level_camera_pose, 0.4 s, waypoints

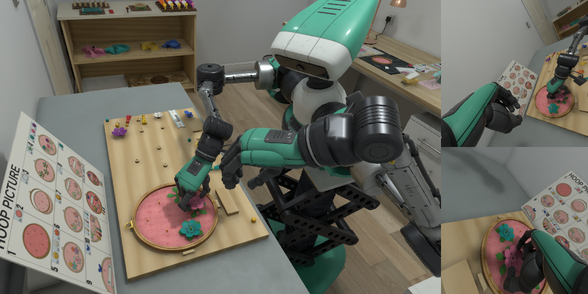R -34 638 557, 0 100 -1, -62 0 -79, 24, tips 17 20 106, 16 74 107, 7 44 67, -10 41 60, -21 40 55. L 63 347 365, -23 97 12, 88 26 -40, 12, tips 15 -33 125, 21 -60 125, 4 -60 126, -12 -61 122, -28 -63 109. Base. Camera 1504, 4 61 79, 100 -6 0
R492660389500600499438500421024t500500500i500500500m500500500r500500500l500500500 L516587341477597512588526460012t500500500i500500500m500500500r500500500l500500500 B500500500

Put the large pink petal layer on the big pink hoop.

R492663389500600499438500421009t500502499i500497499r499500500
